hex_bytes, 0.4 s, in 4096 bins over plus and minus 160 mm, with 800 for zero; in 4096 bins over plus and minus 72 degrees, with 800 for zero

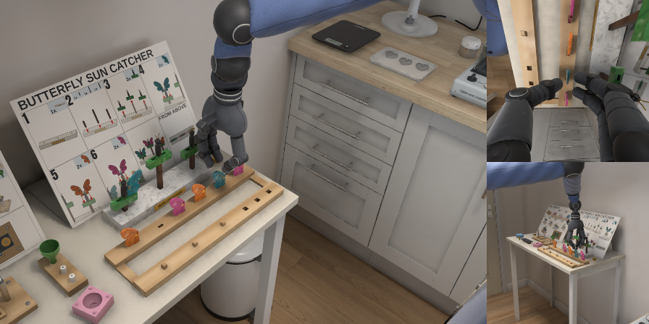R -11 746 917, -5 100 3, -73 -6 68, 17, tips 0 -21 176, 15 19 178, -15 19 178. Base. Camera 844, 4 63 78, 100 -6 0

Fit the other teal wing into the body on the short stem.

81080881F8057FB800E2E800800800800800800800800800800800800
